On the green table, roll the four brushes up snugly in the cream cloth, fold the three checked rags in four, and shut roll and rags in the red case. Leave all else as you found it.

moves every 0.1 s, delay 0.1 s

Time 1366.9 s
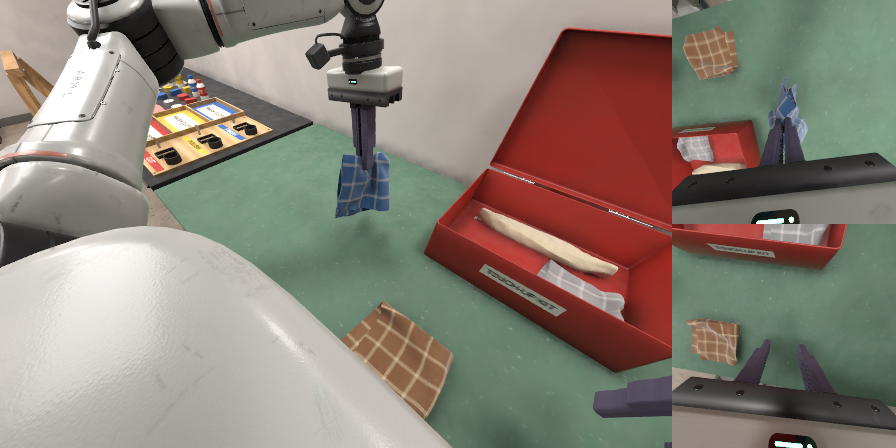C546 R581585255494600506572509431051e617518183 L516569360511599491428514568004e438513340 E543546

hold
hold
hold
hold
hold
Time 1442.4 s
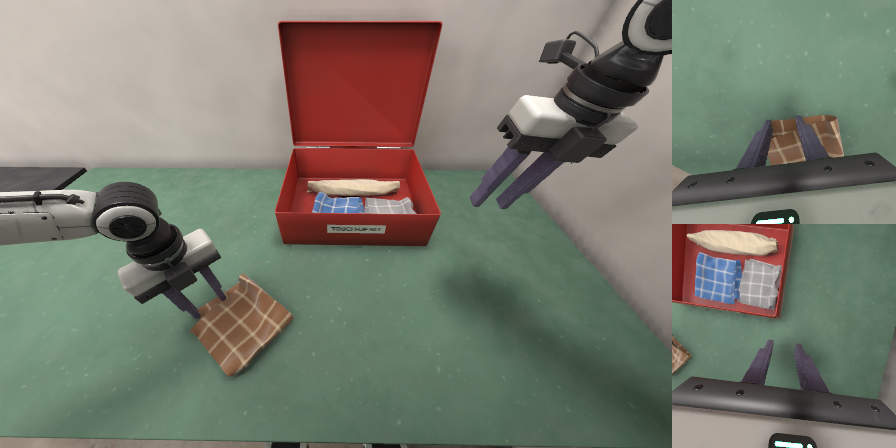C546 R569571332490598517599510500040e625520266 L433620307501600500573499569044e375527266 E500546

L501504501500500500490
L501504501
L501504500
L501503501
L502503501500500500496
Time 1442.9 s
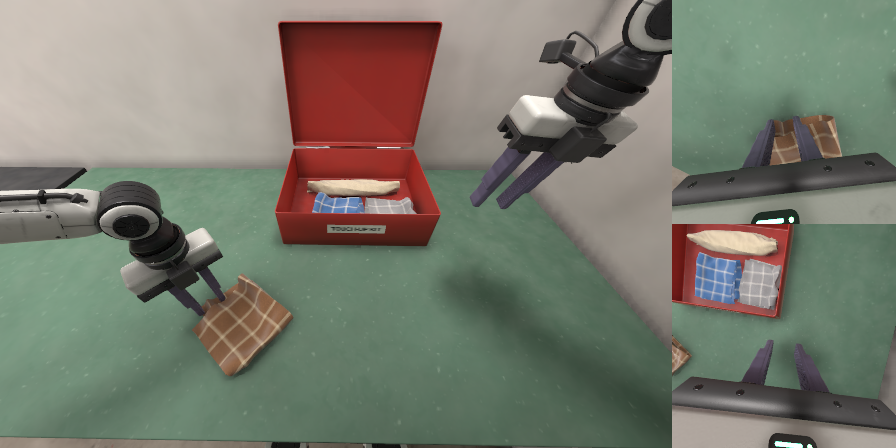C546 R569571332490598517599510500040e625520266 L434620308500600501573499569034e376527267 E500546

L502504501
L501504501500500500497
L501504501
L501504501499500500496
L501504501
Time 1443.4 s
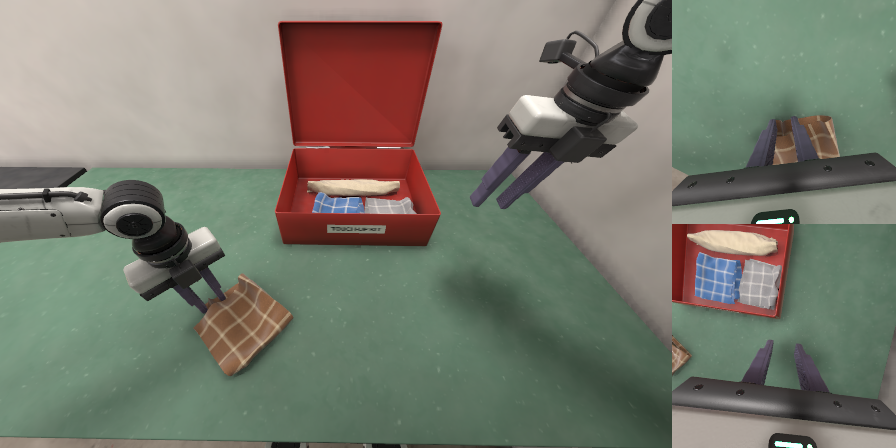C546 R569571332490598517599510500040e625520266 L435620309501600501572499569024e376527268 E500546

L501504501500500500497
L501504501
L501504501500500501497
L502504501
L501504501500500500497
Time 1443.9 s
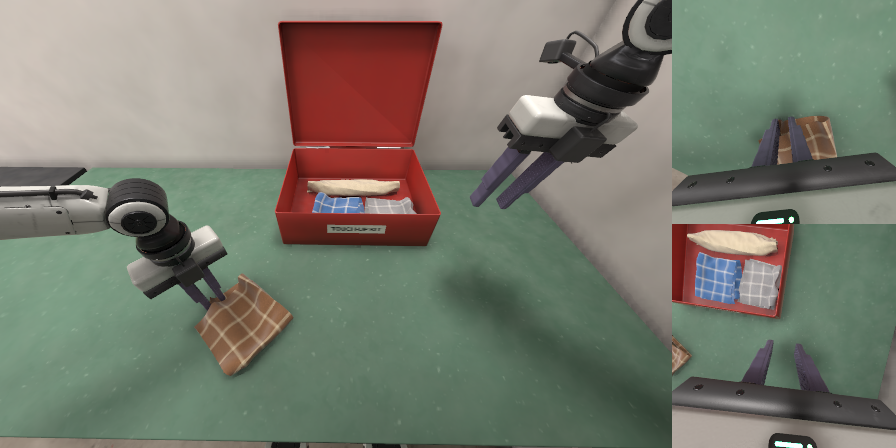C546 R569570332490598517599510500040e625520266 L435620309500600500572500569017e377526269 E500546

L501504501
L501503501500500500496
L501504501
L501504501500500500494
L500504500500500500494
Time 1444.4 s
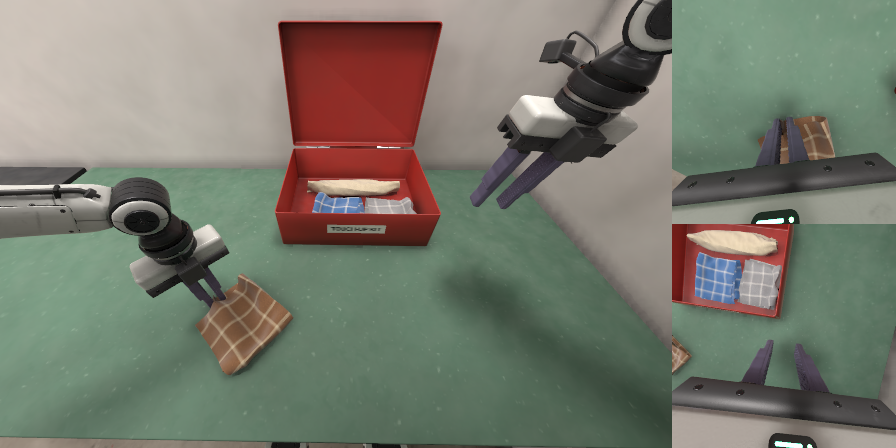C546 R569571332490598517599510500040e625520266 L436620310500600501572499569004e377526270 E500546

hold
hold
hold
hold
L500505499
hold
hold
L500504499
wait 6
L500505499
hold
hold
L500504499
hold
hold
hold
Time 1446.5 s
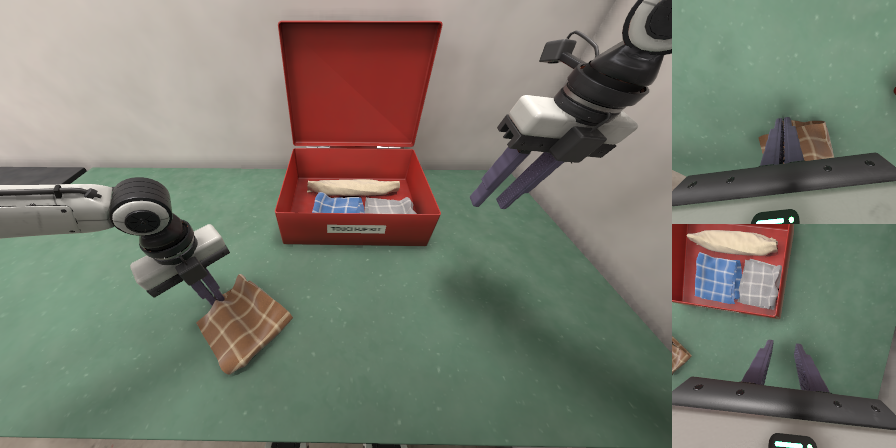C546 R569570332490598517599510500040e625520266 L436620310500600501572499569003e378526270 E500546

hold
hold
hold
L500505499
hold
hold
L500504499
hold
hold
hold
hold
hold
hold
L500505499
hold
hold
L500504499
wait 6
L500505499
hold
hold
L500504499
hold
hold
R493500499495504499500 L500500499
R487500498490509498500 L500496499499500500500
R484501498489510498500 L499493500
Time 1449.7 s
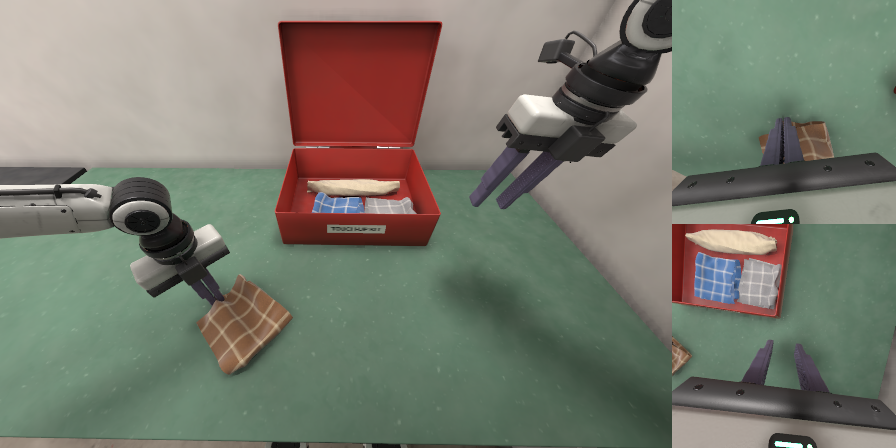C546 R568570332491598515599510497040e623520268 L436620310500600501572499569003e377526270 E500546

R485501497489510498500 L500491501
R485500496489510498500 L501490500500501500500
R484500497489510498500 L500489500
R482500496490511501500 L500483499500499500500
R481501495492512503500 L500477498499498500500
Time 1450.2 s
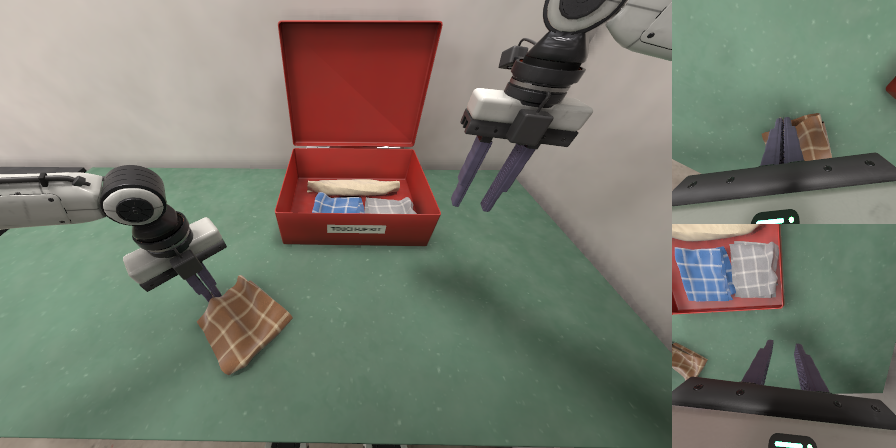C546 R559570330496600495597503476040e613516280 L436615310500600500573500569003e377525269 E500546

R481501495492513504500 L500474498499498500500
R480500495492513504500e491499507 L500474498500498500500
R479500496493513504500e492499506 L500474498500498500500
R479500496493513505500e494501505 L500474498500498501500
R480500496492513505500 L501474498500498501500
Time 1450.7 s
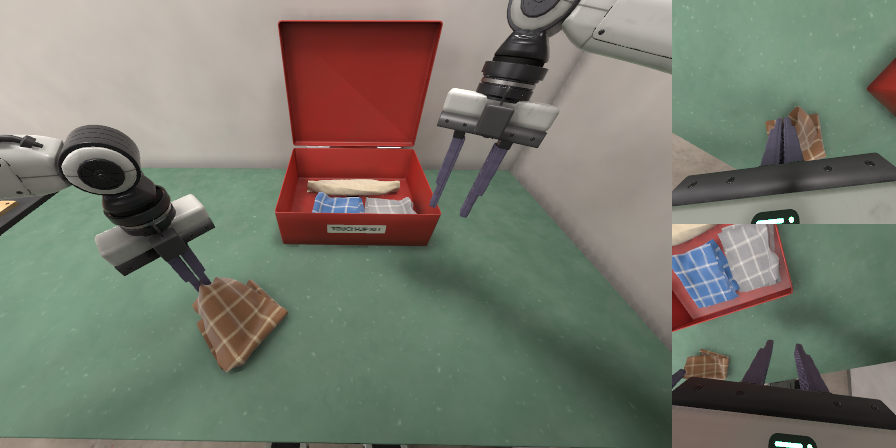C546 R548570328487597481588503453040e607516285 L436601308500600500570500571003e376521265 E500546

R480500495492512505500 L501474498499497500500e501488496
R478500495493512506500 L499474500499496499500
R476500495493512507500 L497473502499495498500
R475500495493512507500 L497473502499495498500
R474501496493512508500 L497474502499495498500
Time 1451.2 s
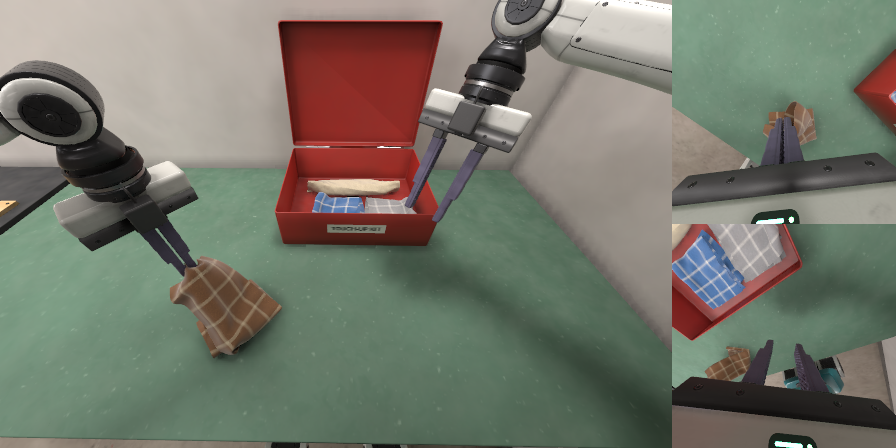C546 R536570325471592473574503433040e605518287 L436586308501600499565500576003e376516263 E500546

R475500495493512508500e502506500 L497474502499494498500
R475500495493512508500e503505499 L496473503500494498500
R475500496493512508500e503507500 L496473503500495498500
R475500496493512508500e504507499 L497473503499495498500
R476500496493512508500 L497473503499495499500
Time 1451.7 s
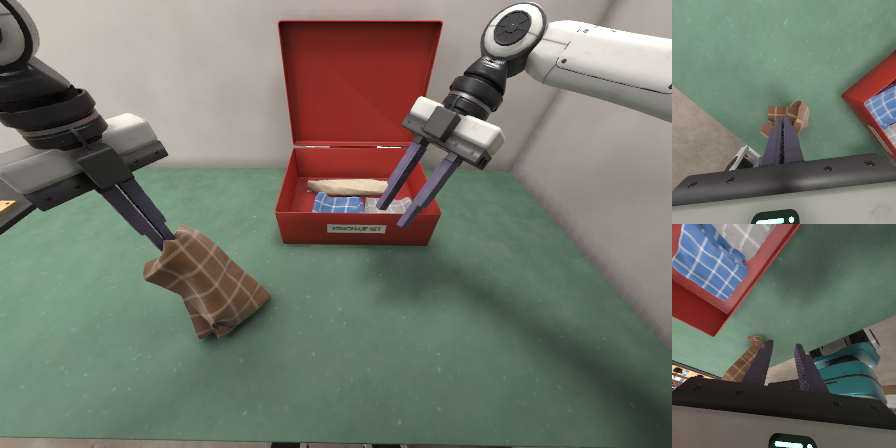C546 R522571322452582470556503417040e605522288 L434571310506600499557497582003e375513260 E500546

R475500496493511508500 L496473503499494499500
R473500497495510509500 L493473504500494498500
R471501498497510509500 L489474506500493497500e500493494
R470501497498509509500 L487474507500493497500
R470501498498509509500 L487473508500493497500
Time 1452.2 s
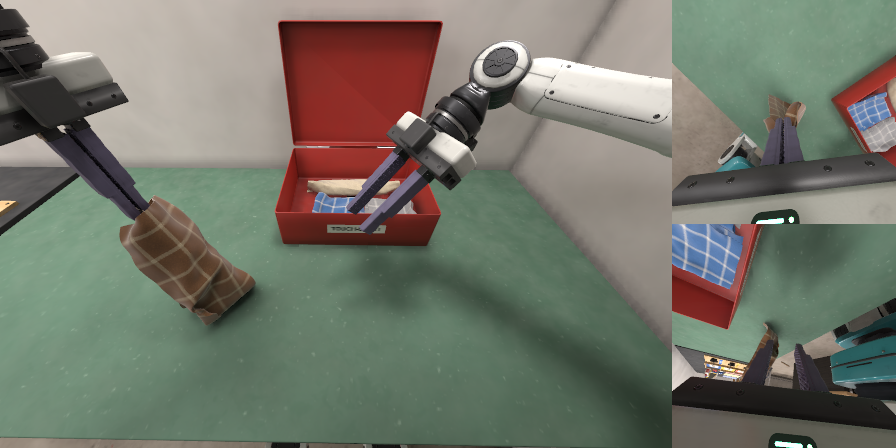C546 R508571321434570473538500407040e607527287 L430556312510599499547496588003e376509258 E500546

R471501498498509509500e501507500 L487473508499493497500
R471501498498509510500e501507500 L487473508499493498500
R471501498498509510500 L487473508500493498500
R471501498498509509500 L487473507500493497500
R471501498497509509500 L486474507500493497500
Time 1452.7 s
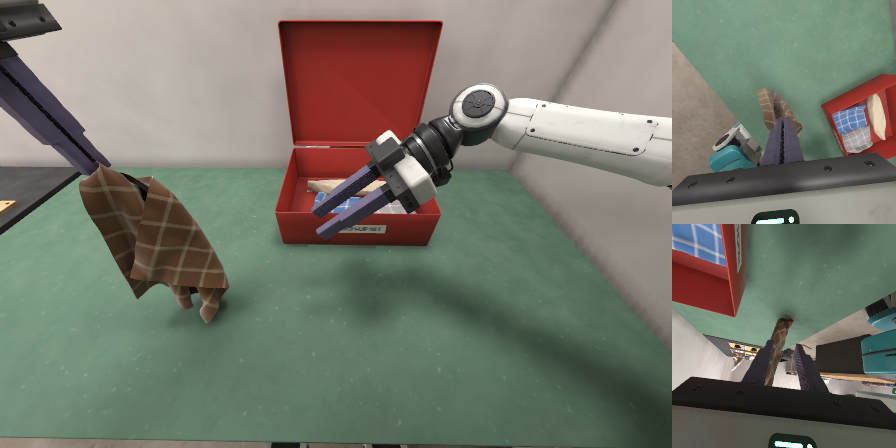C546 R491571319419557483521501402040e607532288 L423541316516599500534495594003e377506258 E500546

R471501499498509509500 L486474508500493498500
R473501500499508508500e494507504 L487478507500493498500e505490500
R475501500499506508500e492507506 L487483506501494498500
R475501501500506508500e491509506 L486485506501495498500
R475501501500506508500e491509506 L487485507501495498500
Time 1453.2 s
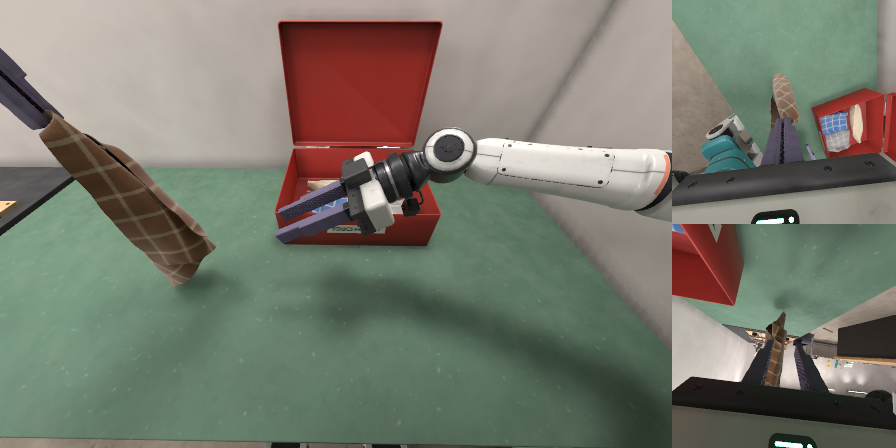C546 R476572319410543494506500400040e604537290 L416528320521598502522493597003e379502258 E500546

R476501501500505507500 L487485507501495498500
R476501501501505507500 L487485506501495498500e506489498
R475501502501506508500 L487485506501494498500e507485496
R475501501500506508500 L487484506501494498500e509484497
R476502501500506507500 L487485507501495498500e511484499
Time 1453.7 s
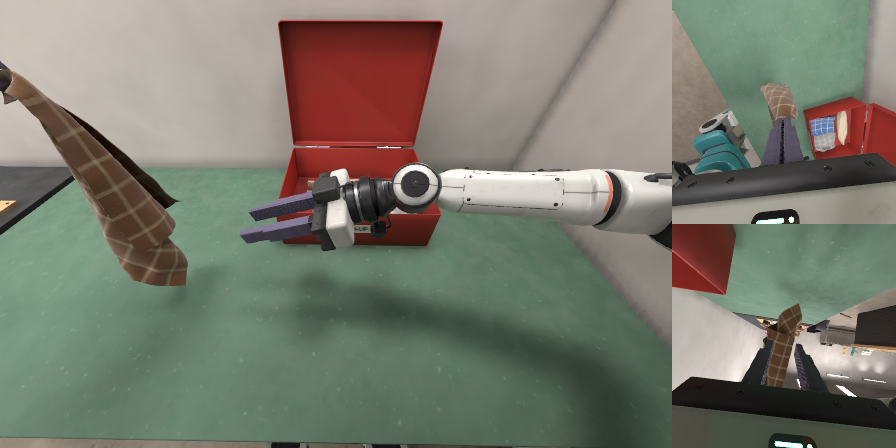C546 R462572319404529504496501400040e597542294 L408520323525597506512491599003e382497257 E500546

R478501501500505507500 L488486507501495498500e511485499
R487500501500503504500 L492491504
R496500501
hold
hold
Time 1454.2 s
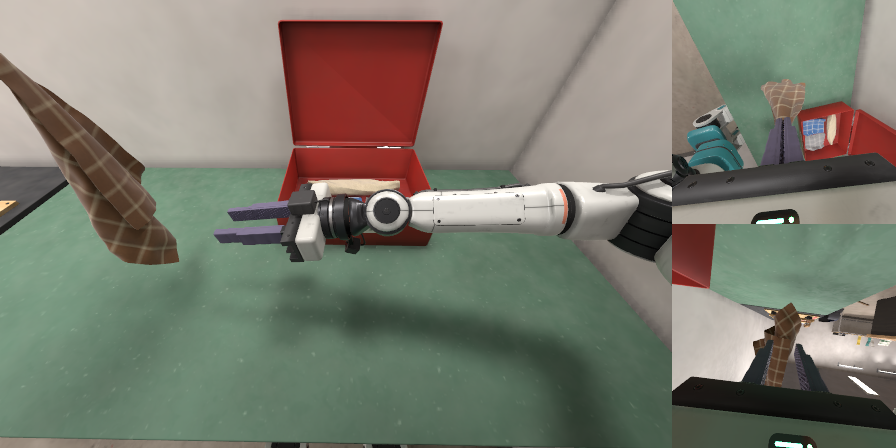C546 R453573320403521511489500401040e591545297 L403514325527596509505490599003e386491257 E500546

hold
hold
hold
hold
hold
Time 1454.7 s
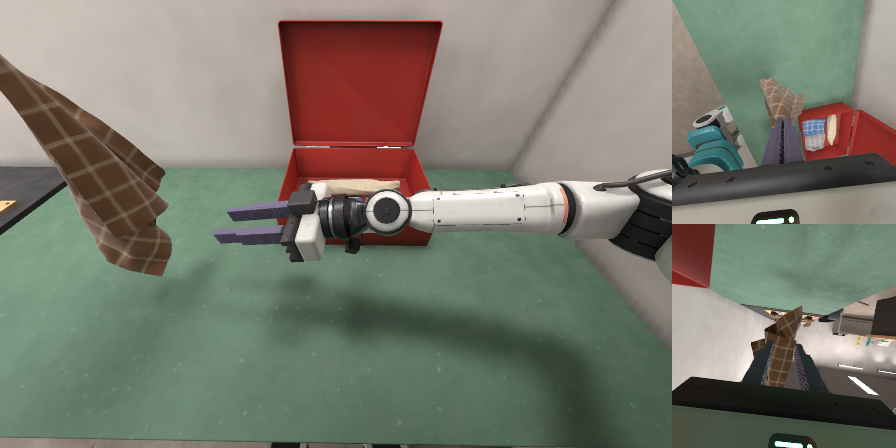C546 R453573320403521511489500401040e591544297 L403514325527596509505490599003e386491257 E500546

hold
hold
hold
hold
hold
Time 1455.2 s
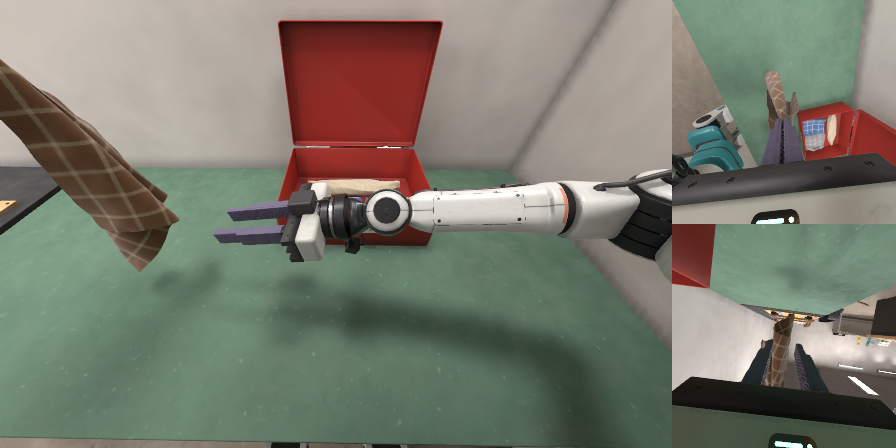C546 R453573320403521511489500401040e591544297 L403514325527596509505490599003e386491257 E500546

hold
hold
hold
hold
hold
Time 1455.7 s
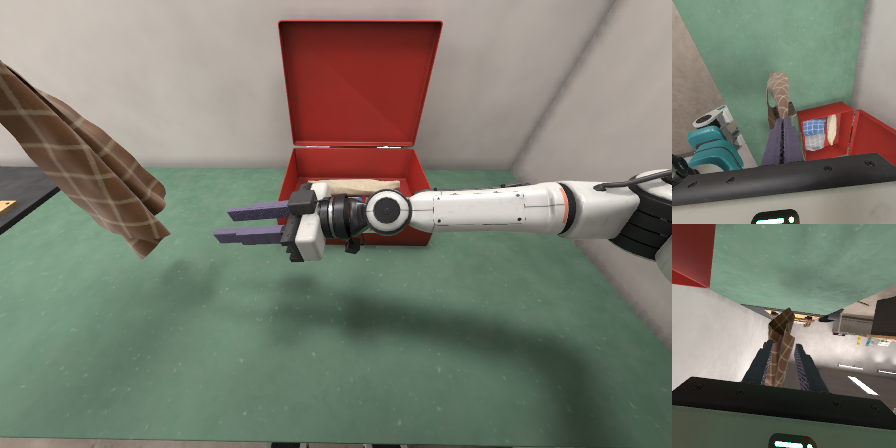C546 R453573320403521511489500401040e591544297 L403514325527596509505490599003e386491257 E500546

hold
hold
hold
hold
hold
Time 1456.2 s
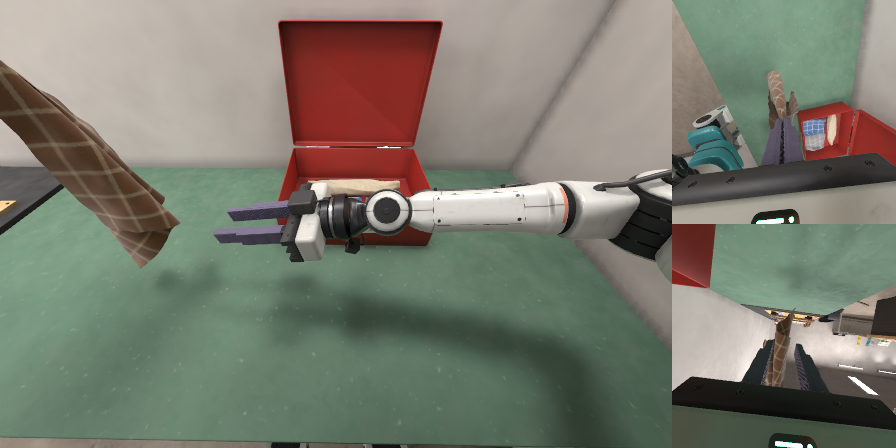C546 R453573320403521511489500401040e591544297 L403514325527596509505490599003e386491257 E500546

hold
hold
hold
hold
hold
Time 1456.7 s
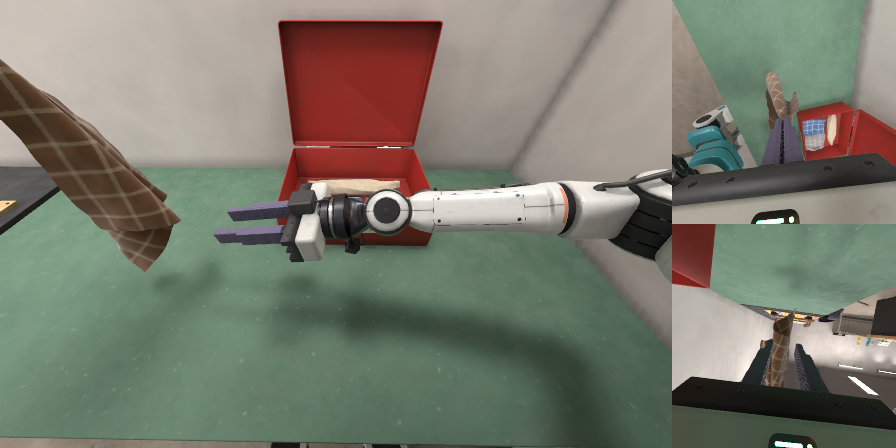C546 R453573320403521511489500401040e591544297 L403514325527596509505490599003e386491257 E500546

hold
hold
hold
hold
hold
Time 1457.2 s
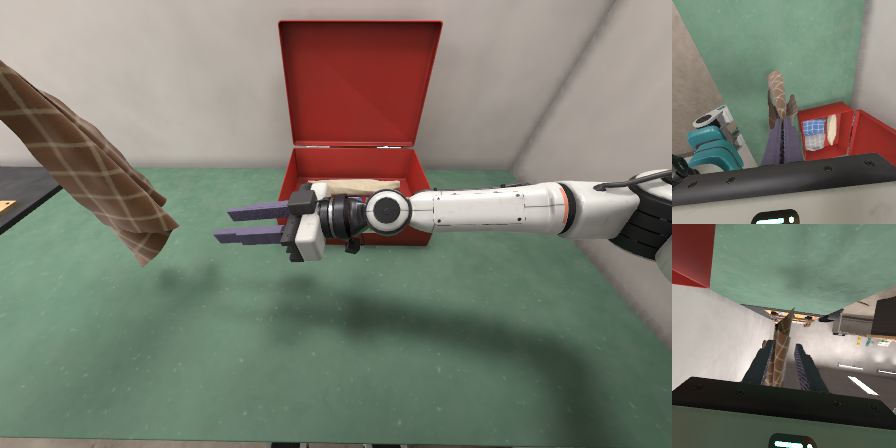C546 R453573320403521511489500401040e591544297 L403514325527596509505490599003e386491257 E500546

hold
hold
hold
hold
hold
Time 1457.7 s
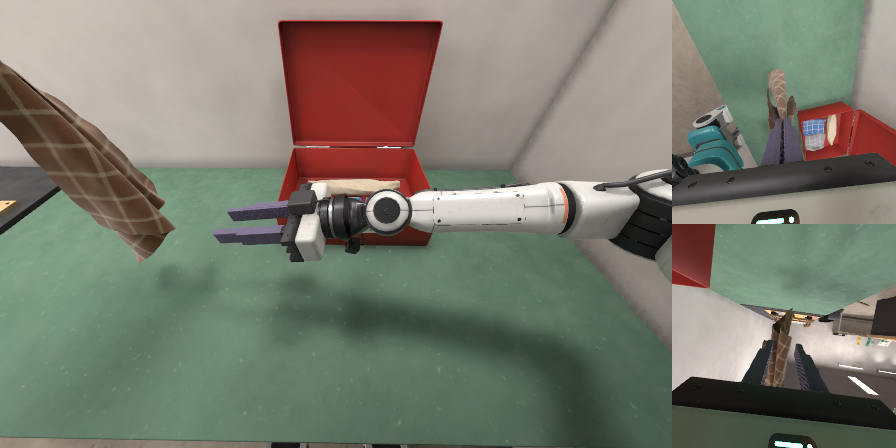C546 R453573320403521511489500401040e591544297 L403514325527596509505490599003e386491257 E500546

hold
hold
hold
hold
hold
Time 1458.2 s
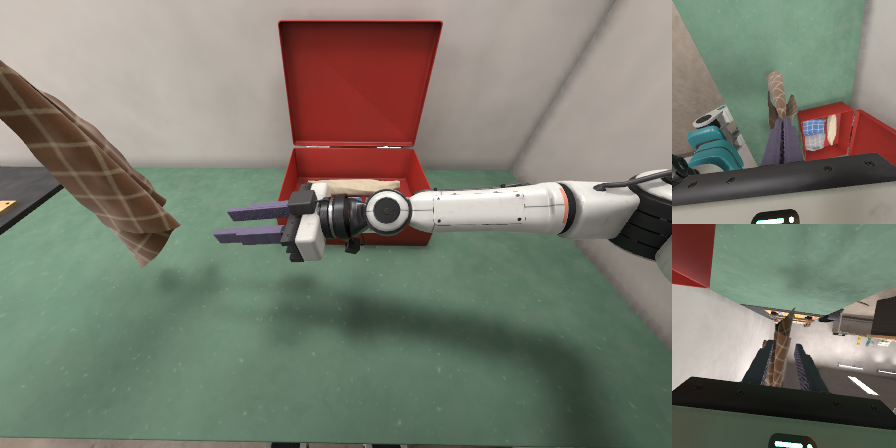C546 R453573320403521511489500401040e591544297 L403514325527596509505490599003e386491257 E500546

hold
hold
hold
hold
hold
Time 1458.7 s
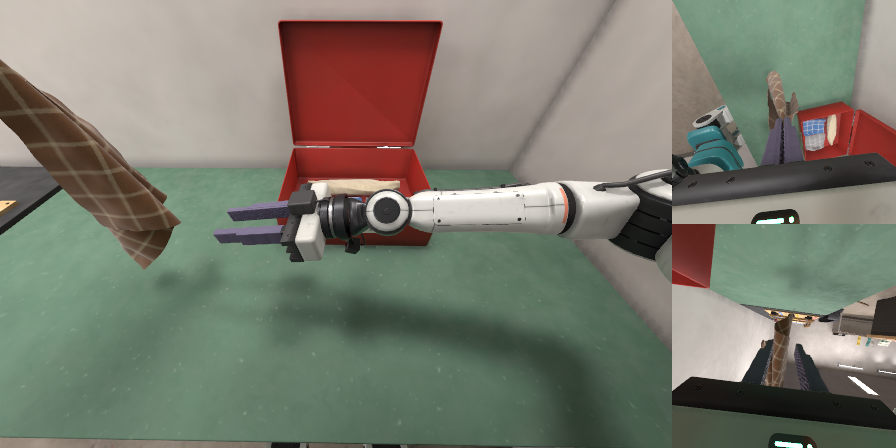C546 R453573320403521511489500401040e591544297 L403514325527596509505490599003e386491257 E500546

hold
hold
hold
hold
hold
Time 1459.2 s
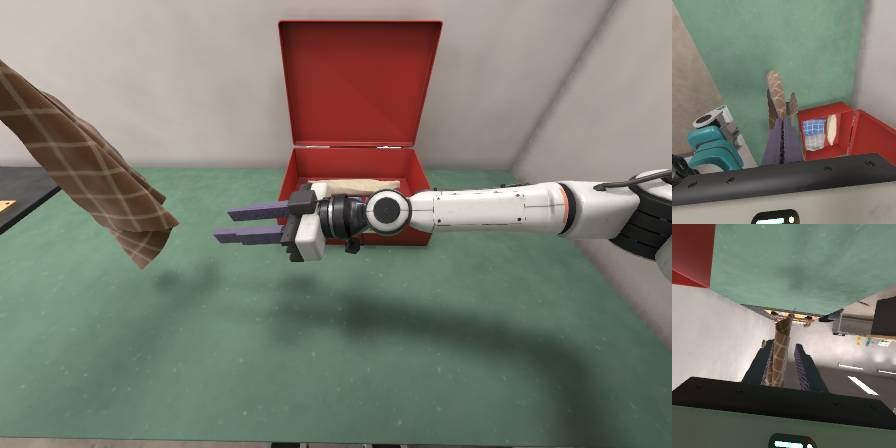C546 R453573320403521511489500401040e591544297 L403514325527596509505490599003e386491257 E500546

hold
hold
hold
hold
hold
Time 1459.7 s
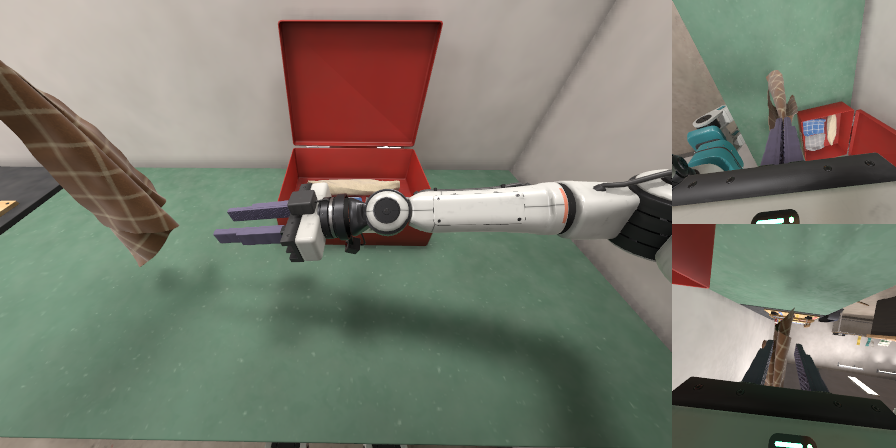C546 R453573320403521511489500401040e591544297 L403514325527596509505490599003e386491257 E500546

hold
hold
hold
hold
L500500500500496500500
R499500500500501501500 L501500500500493500500
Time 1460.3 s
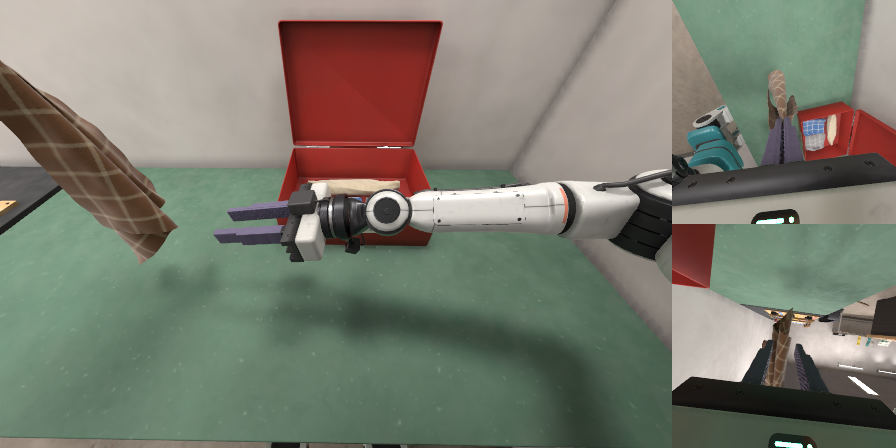C546 R453573320403521511489500401040e591544297 L403514325527596509505490599003e386491257 E500546

R499500499 L501500499500493500500
R499500499500501500500 L500500499500493500500
L500500500500492500500
R499500500500501500500 L501500500500492500500
L501500500500493500500
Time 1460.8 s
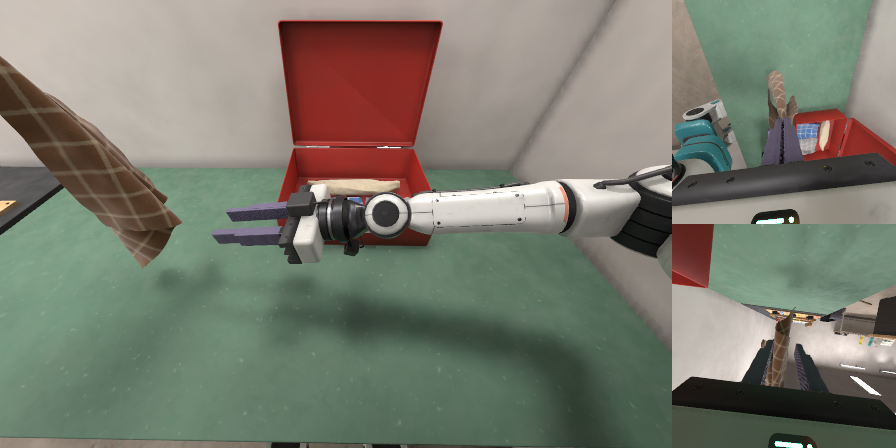C546 R453573320403520512487500401040e590543297 L404514325525596512491490599003e385492255 E500546

R499500499500501500500 L501500500500493500500
L501500500500489500500
R499500499500501500497 L501500500500486500500
R499500499500501500497 L502500500500485500500
R499499499500501500500 L502500500500484500500
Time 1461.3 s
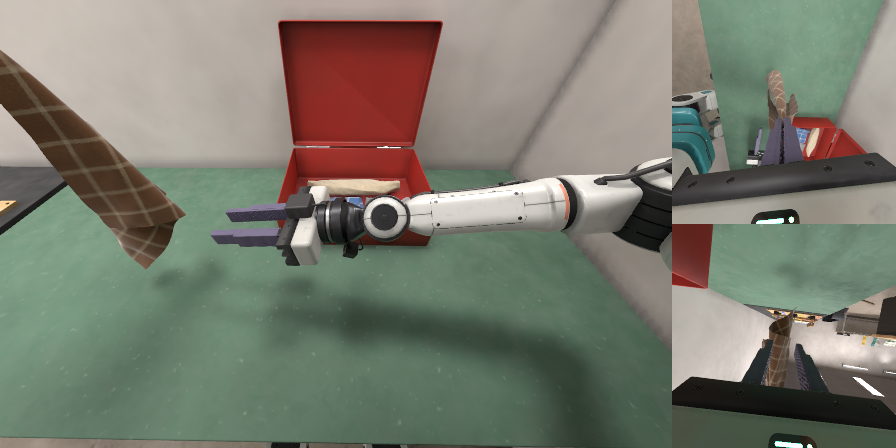C546 R452573319403520514486500401040e590541298 L404514325522596517473490596003e383492252 E500546

R500500499500501500500 L502500500500484500500
R500500500 L502500500500485499500
R499500500500501500500 L502499500500485499500
R499500500500502500500 L501500500499485500500e498502499
R499500499 L502500500499485500500
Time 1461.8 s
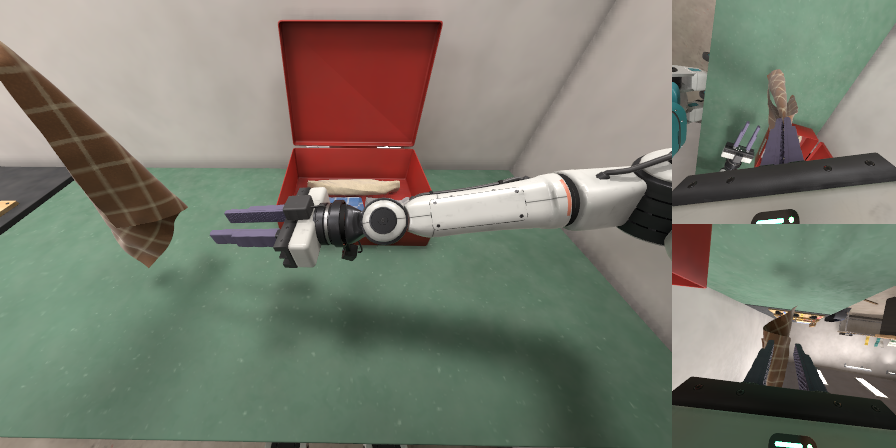C546 R452573319403520516484500401037e589538298 L406514325517596523446490583003e382492249 E500546

L502500500500484500500
R500500500500501501500 L502500500500484500500
R499499499 L502500500500485500500
R499500499500501500500 L501500500500485500500
L501500499500485500500e500500500
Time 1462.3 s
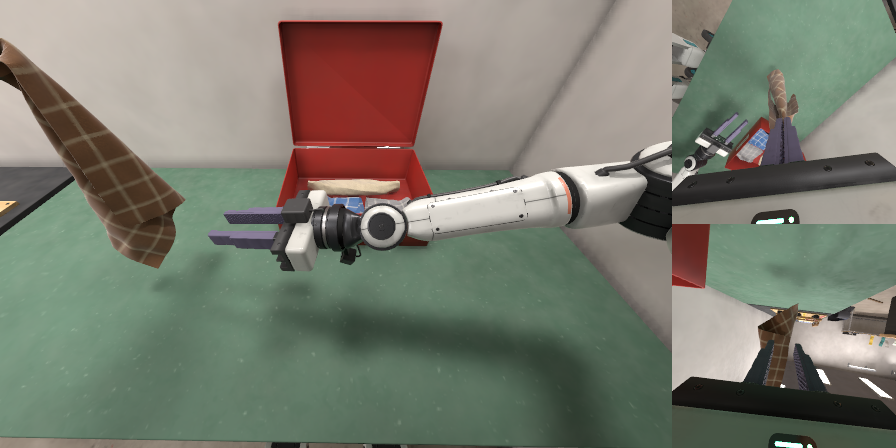C546 R451573319403519518482499402037e588537299 L406515325509596526423490564003e382492248 E500546

R499500500500501500500 L502500499500485500500
R499500500500501500500 L502500500500484500500
L502500499500484500500
R500500499501501500497 L501500499500485500500
R499500499500501500497 L501500499500485500500
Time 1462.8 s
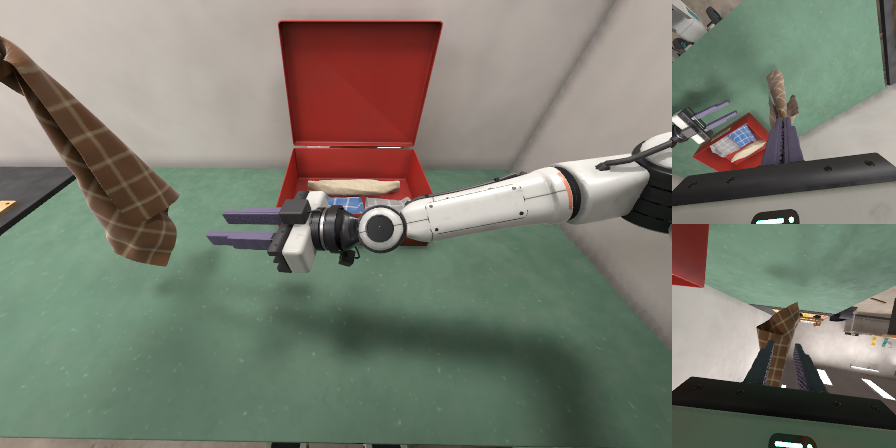C546 R451573319404519520480500402037e587535299 L407515325501596528408490538003e382490248 E500546

R498499499500501500500 L501500499500485500500
R497500500500501500500 L501500500500485500500
R496500501500501501500 L501500500499484500500
R495499502500502501500 L502500500499484500500
R495499501 L502500500500485500500
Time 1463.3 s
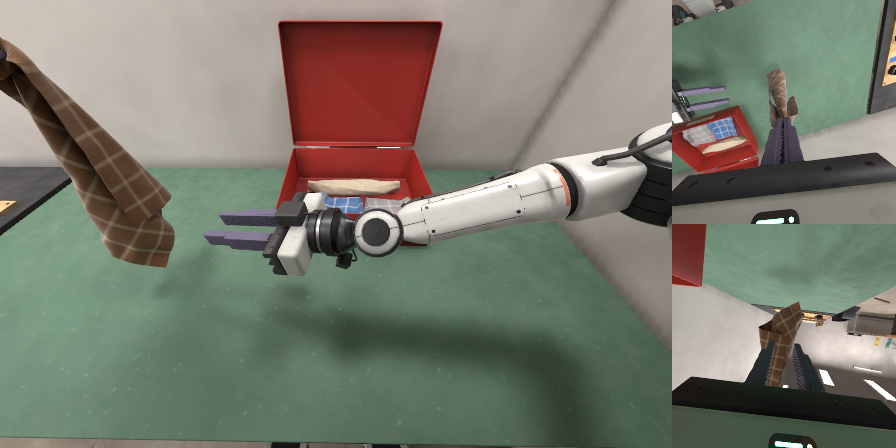C546 R450573319404518522478500402034e585533300 L408515325493596527401490509003e385488248 E500546

R495499500500501500500 L501500500501485500500
R495499501500502500500 L501500500500484500500
R494499501 L502500500500484500500
R495500502501501501497 L502500500500485500500
R495500501501501501497 L501500500500485500500
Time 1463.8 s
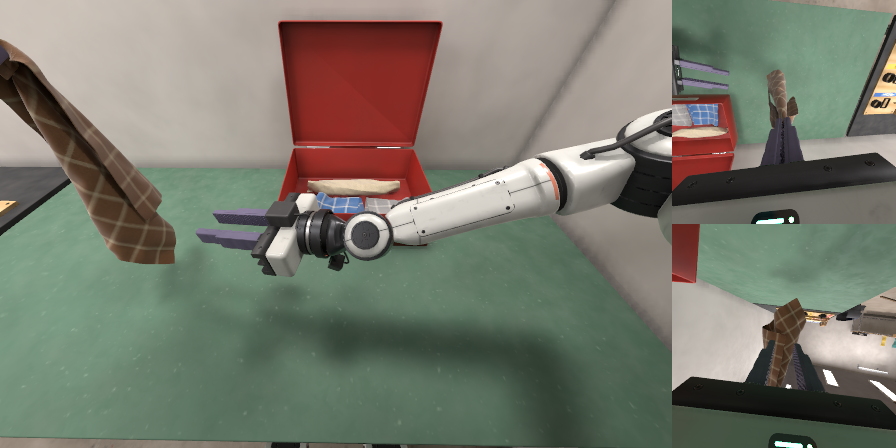C546 R447572319405518524475500403034e580530301 L409515325485596524403490479003e388485250 E500546

R495499501500502500500 L501500500500485500500
R495499502500502500500 L502500500500485500500
R494499501 L502500499500484500500
R495500501500501501500 L502500500500484500500
R495499501500502501500 L502500500500485500500
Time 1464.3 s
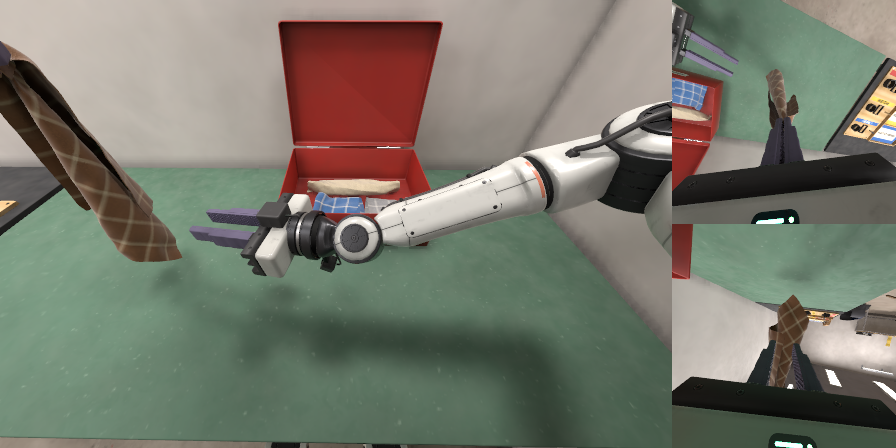C546 R444572320405517527473500404031e577530301 L410515325479596518413490452003e393482252 E500546

R494499501 L502501499500485500500
R494499501500501500500 L502500499500485500500
R495500501500502500500 L502500499500484500500
R495500501500502500497 L502500499500484500500
R495499501 L502500500500485500500
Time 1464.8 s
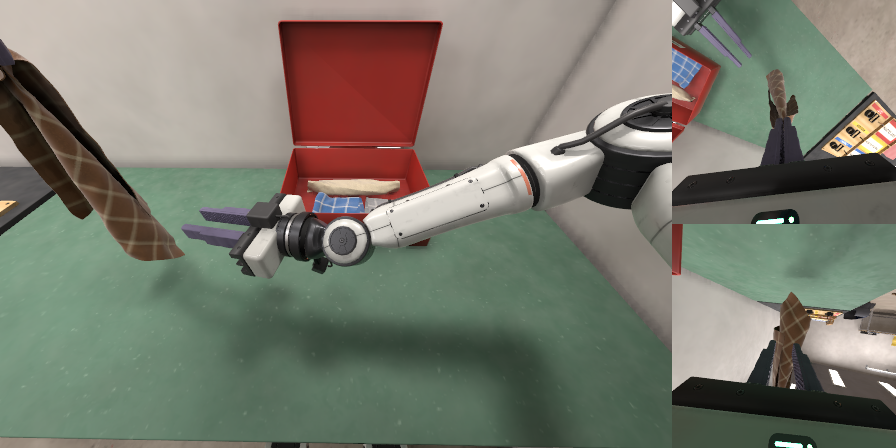C546 R441571320406516530470500405031e573529302 L411515324474596511431490428003e397480255 E500546

R495499501500501501500 L502500500500486500500
R495499501500502501500 L501500500500489500500
R495499501 L501500499500492500500e507496501
R495499501501501500500 L501500499500494500500
R495499501501501501500 L501499500500494500500
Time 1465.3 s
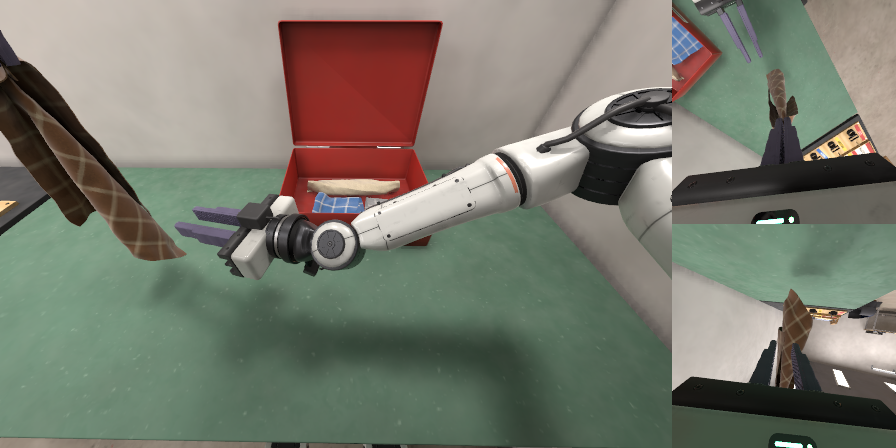C546 R438571321407515532467500405028e569528302 L412515324473596505450490414003e401478257 E500546

R494500501500502501500 L500500500500494500500
R494500501 L500501500500494500500
R495499501500501500500 L500500500500494500500
R495498501500501500500 L501500500500494500500
R495499501500502500500 L501500500500494500500
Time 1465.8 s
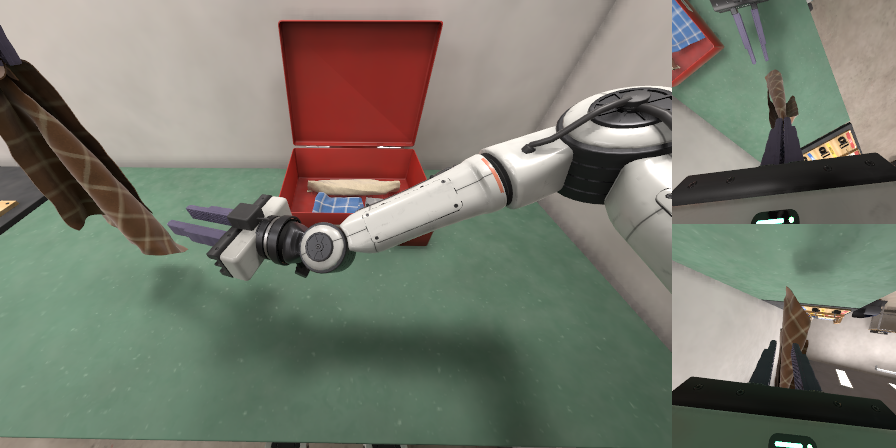C546 R435570321407514534465500406028e565528303 L412515324472596502460490409003e403477259 E500546

R495500501 L501500500500495500500
L500500500500497501500
hold
L500500500500500500500
hold
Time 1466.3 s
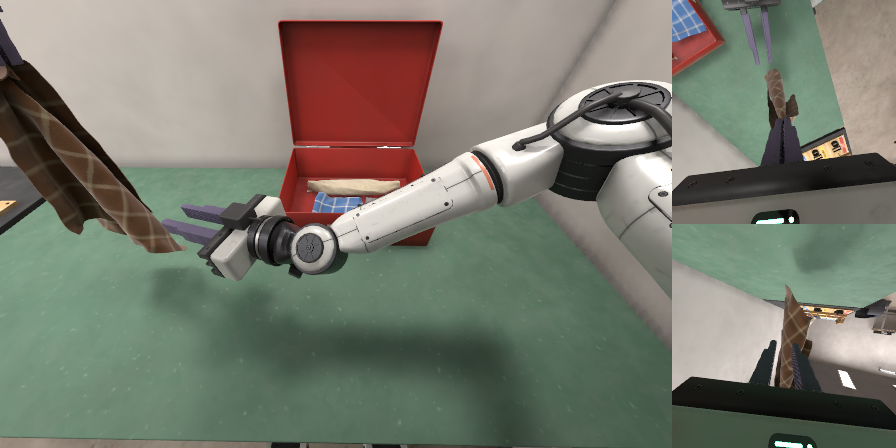C546 R433570322408514536464500407028e562527303 L412515324472596499467490406003e405477260 E500546

hold
hold
hold
hold
hold
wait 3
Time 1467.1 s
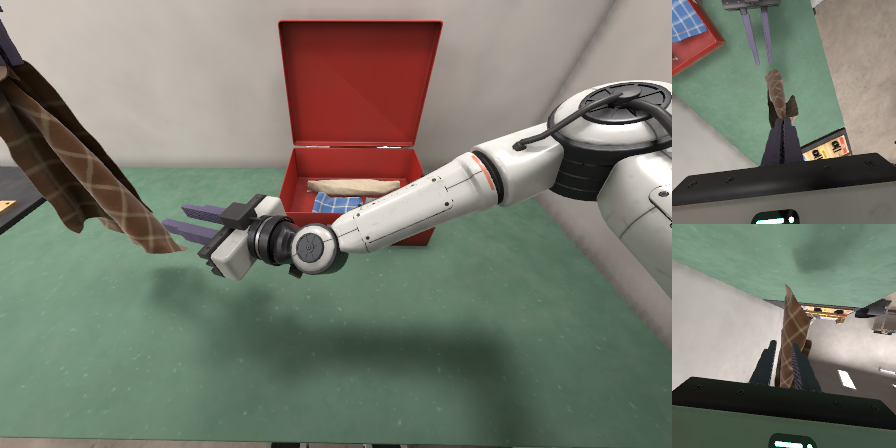C546 R433570322408514536464500407028e563527303 L412515324472596500467490406003e404477260 E500546

hold
hold
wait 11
R497492503500500501497
R494484505500500501496
R493482506
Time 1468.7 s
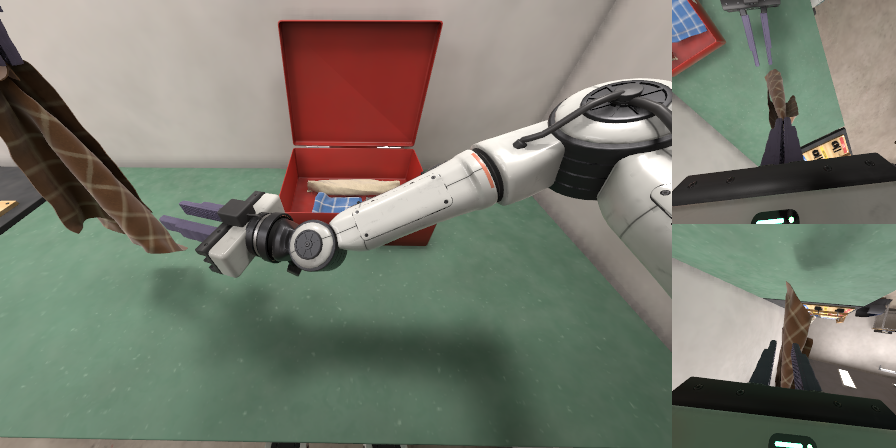C546 R432568323408513536464499407028e562526303 L412515324472596500467490406003e404477260 E500546

R494482506
R494482506
R493483506
R492486505e491484496
R491489505e489485496
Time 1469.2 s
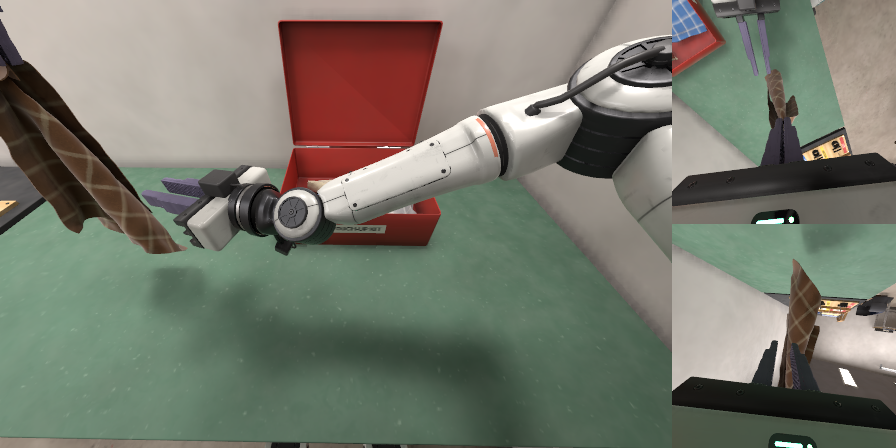C546 R429558326408513536464499407024e560519301 L412515324472596500467490406003e404477260 E500546

R491491505501500500497e489488496
R491492505
R490492505
R490491505499501500496e489490496
R491491505e489488495
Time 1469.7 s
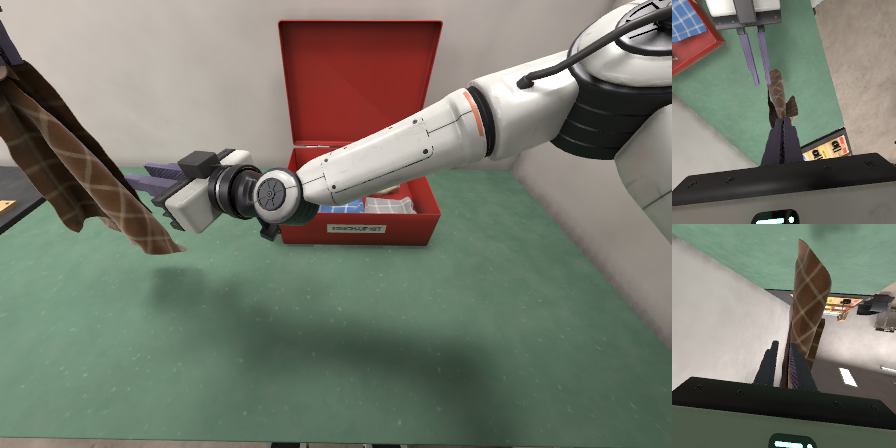C546 R423553329408513536464500407020e554514299 L412515324472596500467490406003e404477260 E500546

R492492505500500500500e490490495
R495495503e494494497
hold
hold
hold
R500500501
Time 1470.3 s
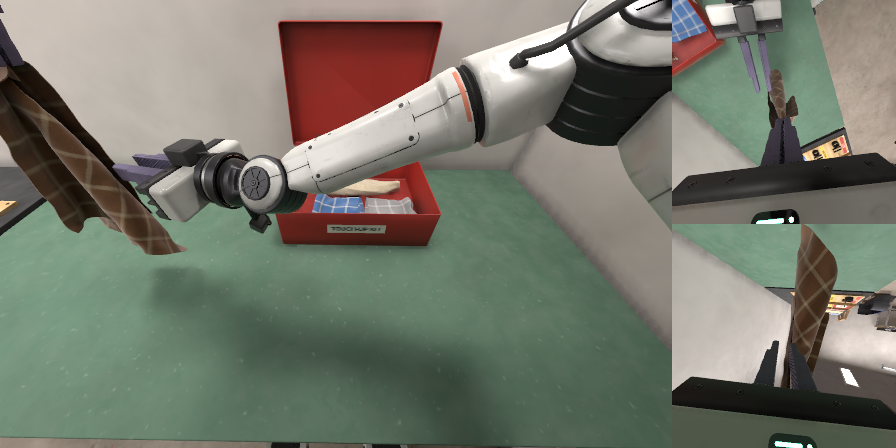C546 R420551330408513536463500407020e550510298 L412515324472596500467490406003e404477260 E500546

hold
R498500502
R495501503500500499500
R494501503
R494501503
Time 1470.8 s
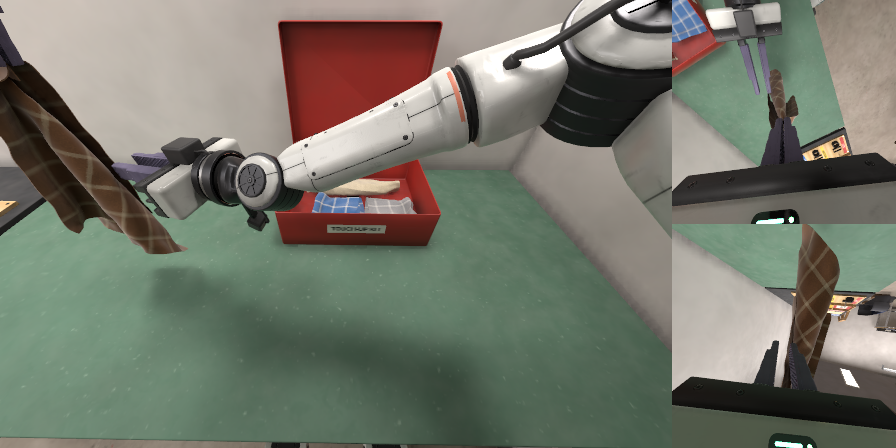C546 R419551331408514536463500407020e549510297 L412515324472596500467490406003e404477259 E500546

R494501502
R494501502
R494501503
R494501502
R494501502
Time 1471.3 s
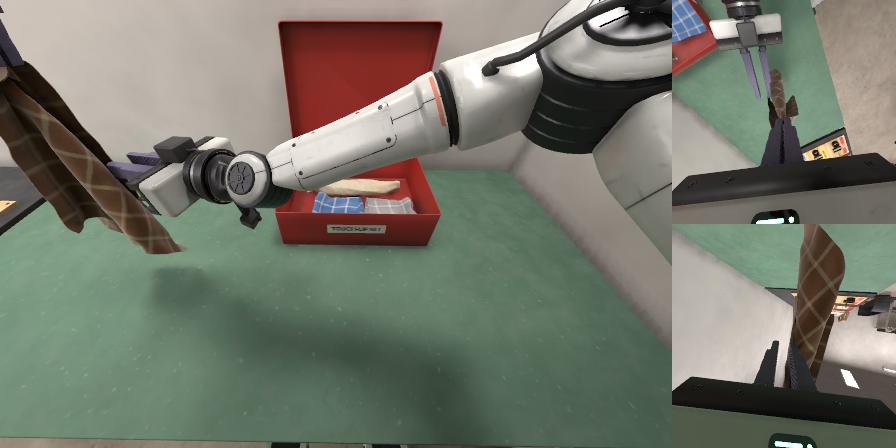C546 R416551333408514536463500407020e546511297 L412515324472596500467490406003e404477260 E500546

R495501502
R495501502
R495501502
R496504501
R498508501
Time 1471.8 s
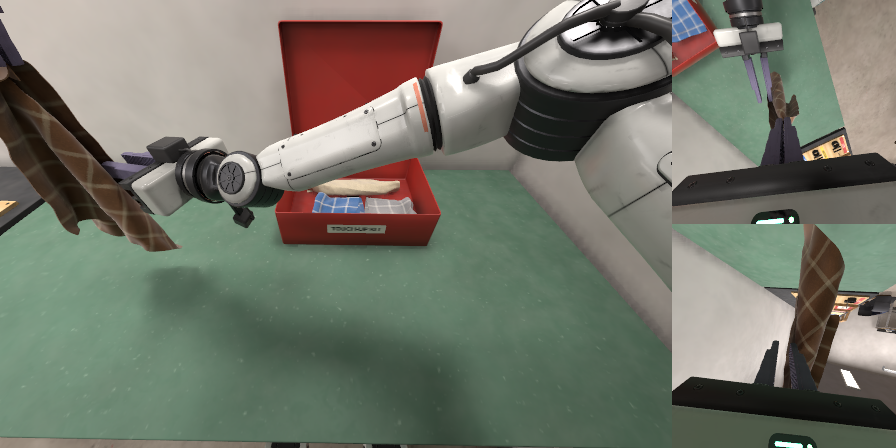C546 R413552334408514536463500407020e543513297 L412515324472596500467490406003e404477260 E500546

R499509501
R499509500
R499509500
R499509500
R499508500
